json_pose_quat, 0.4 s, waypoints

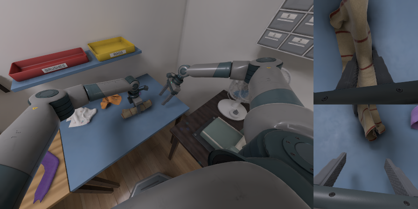R 618 -279 79, 12 51 -85, 98 -22 1, 90. L 625 -85 16, 0 0 -100, -98 -20 0, 29. Base. Head -23 49. Camera 128 -33 650, 60 -25 -76, -38 -92 0
{"right": {"position": [0.618, -0.279, 0.079], "rotation": [0.170, -0.750, -0.601, -0.216], "gripper": 0.090}, "left": {"position": [0.625, -0.085, 0.016], "rotation": [0.001, 0.776, -0.631, 0.001], "gripper": 0.029}, "base": [0.000, 0.000, 0.000], "head": [-0.395, 0.858]}

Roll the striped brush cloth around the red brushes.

{"left": {"position": [0.625, -0.086, 0.024], "rotation": [0.001, 0.775, -0.631, 0.000], "gripper": 0.020}, "base": [0.000, 0.000, -0.001]}
